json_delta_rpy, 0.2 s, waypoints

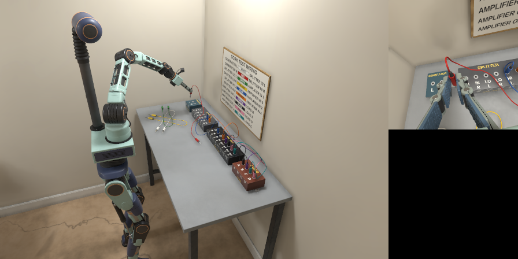R 589 489 226, 70 11 -71, 15 -99 -1, 14. Base. Camera 41 -1360 1098, 25 80 -54, 95 -30 0

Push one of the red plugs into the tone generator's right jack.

{"arm": {"position": {"x": 30.5, "y": 45.8, "z": -33.0}, "rotation": {"roll": 0.9, "pitch": -6.9, "yaw": 0.4}, "grip": 0.06}, "base": {"forward": -0.3, "left": 0.0, "turn_left": 0.0}}
